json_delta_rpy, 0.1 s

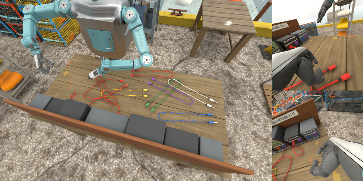R 453 -284 983, -1 82 -57, 73 -38 -56, 14, tips 17 26 106, 17 68 107, 6 43 74. L 357 -13 864, -31 -33 -89, -72 69 0, 10, tips 17 -29 105, 18 -65 106, 6 -44 73. Base. Camera 864 506 1672, -49 -16 -86, -26 96 -3

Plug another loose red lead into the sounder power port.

{"left": {"position": {"x": -5.9, "y": -6.5, "z": -9.7}, "rotation": {"roll": 0.0, "pitch": 0.1, "yaw": 0.5}, "grip": 0.03, "thumb": {"thumb_x": 1.0, "thumb_y": -9.0, "thumb_z": -2.8}, "index": {"index_x": 1.4, "index_y": 7.1, "index_z": -2.8}, "middle": {"middle_x": 0.0, "middle_y": 0.0, "middle_z": -2.4}}}
